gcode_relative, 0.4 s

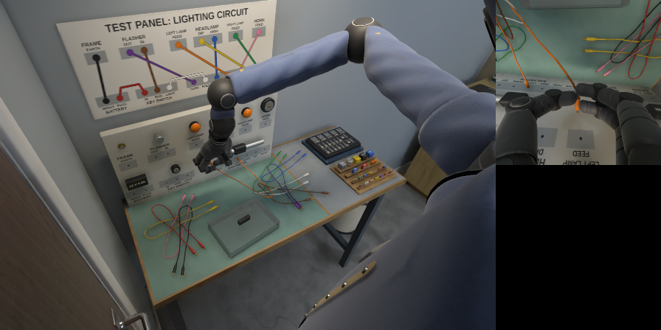R 798 -146 184, 36 -3 -93, 10 99 1, 0, tips 0 -14 159, 15 4 160, -15 12 160. Base. Camera 110 247 912, 57 -47 -68, -62 -79 3

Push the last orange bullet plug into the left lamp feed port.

G91 G1 X52.0 Y9.9 Z14.7 A-0.4 B-3.4 C-6.8 S0.0
M100 (thumb) 0.0 1.2 -0.4
M100 (index) 0.0 -2.4 -0.8
M100 (middle) 0.0 -3.2 -1.4
